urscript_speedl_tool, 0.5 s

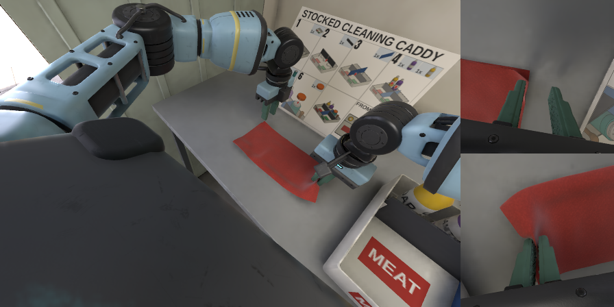R 232 420 219, -8 99 7, -68 -11 72, 6. L 130 414 462, -1 100 0, 76 1 65, 30. Base. Head 40 54. Camera 1279, 0 81 58, 100 0 0

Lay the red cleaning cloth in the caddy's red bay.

speedl(in_tool([0.083, -0.090, -0.123, 0.12, -0.01, 0.04]), a=5) # right
rq_move(243) # right
speedl(in_tool([0.000, 0.000, 0.000, 0.00, 0.00, 0.00]), a=5) # left
rq_move(184) # left
set_base([0.000, 0.000, 0.000])
set_head([0.00, 0.00])
